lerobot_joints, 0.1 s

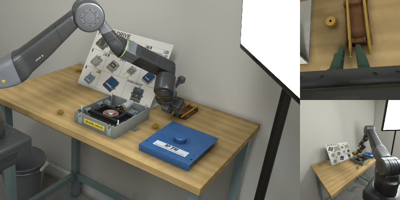R joints 41 61 55 45 44 115, 656 -434 27, 65 9 -76, -1 -99 -12, 24. Torso joints 467. Base. Camera -645 -1076 716, 79 46 -41, 54 -84 9
{"j1.pos": 40.9, "j2.pos": 61.0, "j3.pos": 54.5, "j4.pos": 44.7, "j5.pos": 44.0, "j6.pos": 114.7, "grip.pos": 21, "t1.pos": 467.0, "forward.pos": 0.0, "left.pos": 0.0, "turn_left.pos": 0.0}

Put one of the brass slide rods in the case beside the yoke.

{"j1.pos": 40.8, "j2.pos": 61.1, "j3.pos": 54.5, "j4.pos": 44.6, "j5.pos": 44.0, "j6.pos": 114.9, "grip.pos": 0, "t1.pos": 467.0, "forward.pos": -0.1, "left.pos": 0.0, "turn_left.pos": 0.0}
